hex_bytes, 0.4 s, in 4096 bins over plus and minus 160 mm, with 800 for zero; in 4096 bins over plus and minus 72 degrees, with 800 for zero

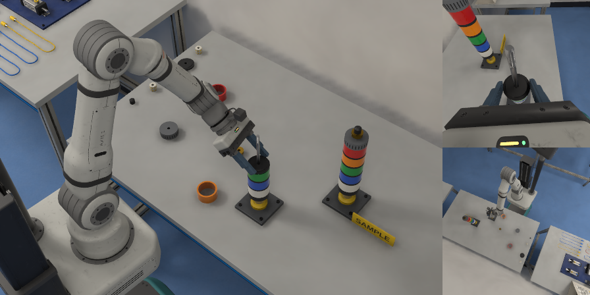R 22 1238 1024, 60 70 -37, -52 0 -85, 57. Base. Camera 2194, -4 75 66, 100 6 0

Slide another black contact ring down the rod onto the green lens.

8018008008007F57FF56A800800800
